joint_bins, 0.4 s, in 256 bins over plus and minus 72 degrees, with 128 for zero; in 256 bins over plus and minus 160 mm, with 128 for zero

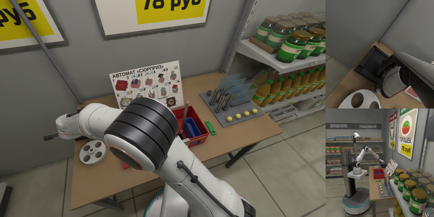R joints -73 35 93 -60 39 73, 334 642 29, 1 -1 -100, 87 49 0, 31, tips 21 40 177, 34 93 179, 9 93 178, -14 60 81, -32 59 74. Torso joints 428. Base. Camera 16 174 722, 63 12 -77, 19 -98 0

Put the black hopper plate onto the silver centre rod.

128 124 124 135 138 120 72 128 129 128 128 127 127 128 128 128 128 125 136 129 126 132 128 128 128 128
